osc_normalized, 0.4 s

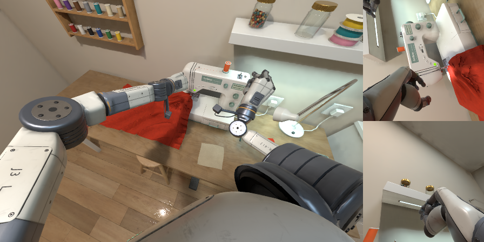R 362 -457 1130, 74 -67 -5, -18 -27 95, 0, tips 21 44 80, 18 46 124, 6 44 74, -10 40 66, -22 39 60. L 570 -218 1009, 83 -11 -55, 13 99 0, 15, tips 15 -26 125, 15 -67 125, 6 -44 75, -10 -41 66, -22 -39 60. Camera 105 -30 1421, 51 -24 -82, -42 -91 0

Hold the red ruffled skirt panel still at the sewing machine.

[0.000, 0.000, -0.214, 0.000, 0.000, 0.000, 1.00, 0.000, 0.000, 0.000, 0.000, 0.000, 0.000, 0.000, 0.000, 0.000, 0.000, 0.000, 0.000, 0.000, 0.000, 0.000, 0.001, 0.000, -0.215, 0.000, 0.000, 0.000, 0.68, 0.000, 0.000, 0.000, 0.000, 0.000, 0.000, 0.000, 0.000, 0.000, 0.000, 0.000, 0.000, 0.000, 0.000, 0.000]
